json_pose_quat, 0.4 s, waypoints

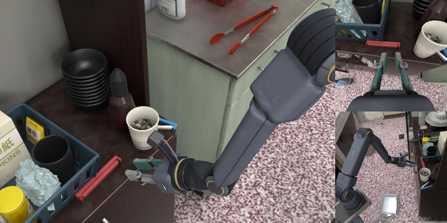R 630 -12 66, 70 -46 -54, -55 -84 1, 21. Camera 590 407 720, -5 -67 -74, -100 7 0
{"arm": {"position": [0.630, -0.012, 0.066], "rotation": [0.139, 0.841, -0.250, 0.459], "gripper": 0.021}}

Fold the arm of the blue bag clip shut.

{"arm": {"position": [0.558, -0.072, 0.083], "rotation": [0.099, 0.860, -0.182, 0.467], "gripper": 0.042}}
